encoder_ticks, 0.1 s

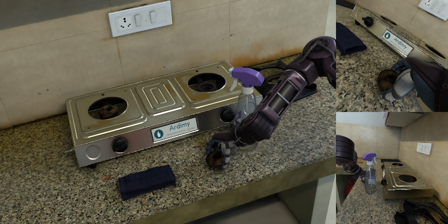R joints 104 56 -128 122 -146 66 -56, 505 -221 906, 19 17 -97, 84 -55 7, 61, tips 13 4 105, 18 77 105, 3 78 105, -11 73 102, -23 70 93. Torso joints 649. Camera 200 596 1698, 40 -72 -57, -90 -42 -10
3226,2684,594,3437,386,2799,1416,61,13,4,105,18,77,105,3,78,105,-11,73,102,-23,70,93,649

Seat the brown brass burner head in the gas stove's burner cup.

3284,2683,620,3457,462,2832,1378,46,14,27,103,17,64,106,3,71,105,-10,70,102,-23,74,92,649
